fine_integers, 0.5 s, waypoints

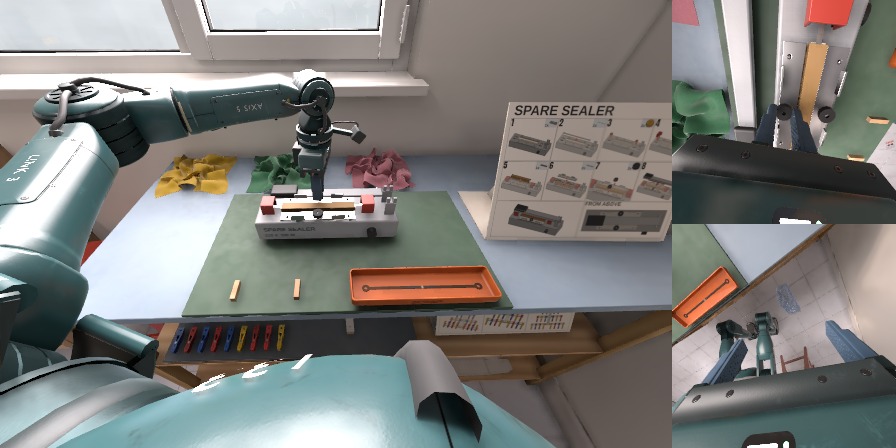R 337 -341 305, 0 1 -100, 0 -100 -1, 110. L 521 202 98, 1 1 -100, -98 -19 -1, 21. Base. Head 18 45. Camera 107 25 438, 67 22 -71, 31 -95 0
33668,-34111,30486,-31348,-7,11,11000,52104,20193,9773,-24193,19900,3,2058,0,0,0,3127,7842

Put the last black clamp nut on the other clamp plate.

33634,-34011,30489,-31388,6,-2,11000,52059,20385,9680,-10012,29674,131,0,-49,34,1,2986,7729
